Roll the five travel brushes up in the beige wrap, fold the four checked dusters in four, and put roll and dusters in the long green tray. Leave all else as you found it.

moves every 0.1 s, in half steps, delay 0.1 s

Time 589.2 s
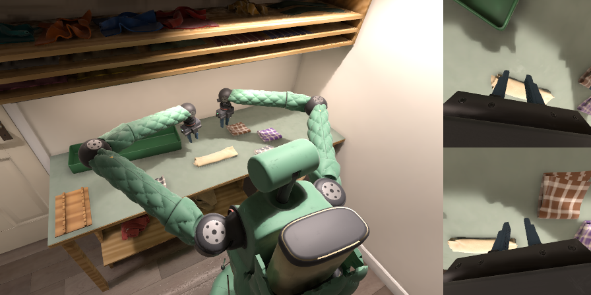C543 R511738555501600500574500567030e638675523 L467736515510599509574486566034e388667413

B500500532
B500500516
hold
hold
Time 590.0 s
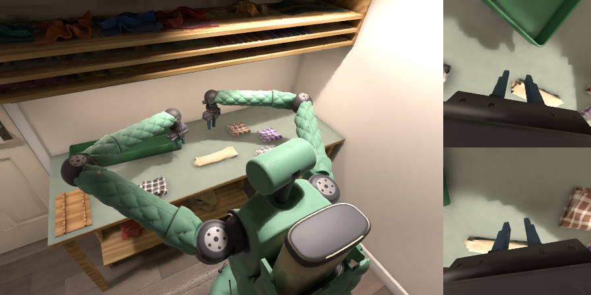C543 R495738550500600500569500573030e620675529 L451737504511599511570484569034e381668391

L443498443507512492500e472528428
L440498441505514491500e471532420
L436498437504514493500
L433498434505512494500
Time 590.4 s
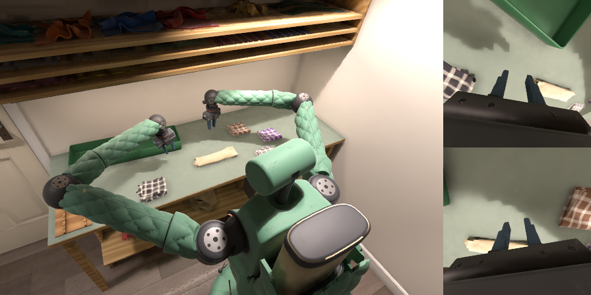C543 R496738550500600500569500572030e621675529 L438737491519597514576477561037e374674372

L431498433505512494500e482534413
L429498432504514493500e486532415
L431498433505514491503e491532416
L435500434507514492500e495530422
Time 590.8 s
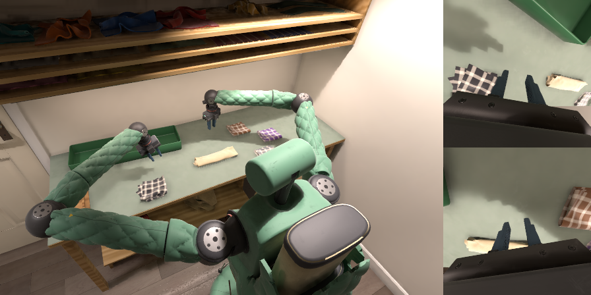C543 R496737550500600500569500572030e621675529 L422737477526595515580470552037e369681351

L437500435505514494500e499526428
L443498441504512493500
L450500444505510491500
R503498500 L456504447506508490500
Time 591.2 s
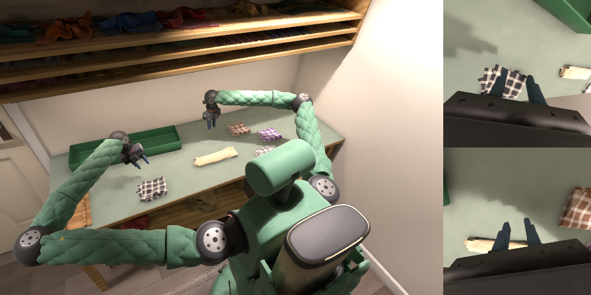C543 R496738550500600500569500572030e621676529 L408737464533593517583463543040e369687331

L458510448507502485500
L462518452507500485503
L461522451507500485500
L464526453509500484500
